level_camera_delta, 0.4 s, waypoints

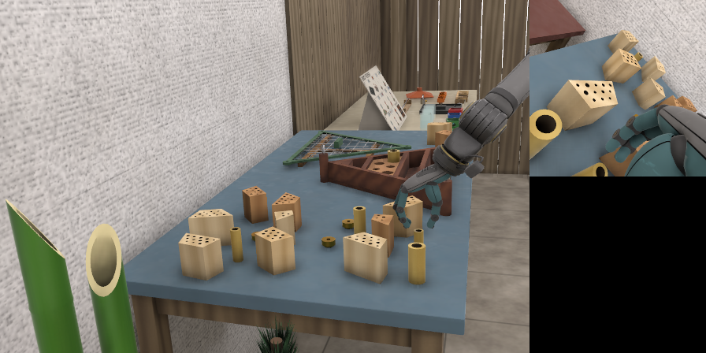R 259 403 982, 0 100 -1, -93 0 36, 29, tips 13 19 104, 20 61 105, 5 60 105. Base. Camera 491, -2 28 96, 100 8 0

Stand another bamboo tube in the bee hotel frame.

R499527502500501500499t500500500i500500500m500500500
